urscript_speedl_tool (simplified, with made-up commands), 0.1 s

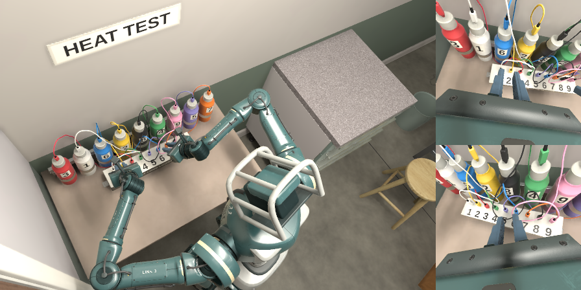R -17 1340 640, -59 72 37, 54 1 84, 19. L -192 1306 527, -35 72 61, 88 2 48, 19. Base. Camera 1545, 13 89 44, 99 -15 0

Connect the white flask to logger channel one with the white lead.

right: speedl(in_tool([-0.060, 0.232, -0.092, -0.11, -0.06, 0.12]), a=5)
right: rq_move(212)
left: speedl(in_tool([-0.060, 0.135, -0.014, -0.09, -0.06, 0.07]), a=5)
left: rq_move(212)
set_base([0.000, 0.000, 0.00])
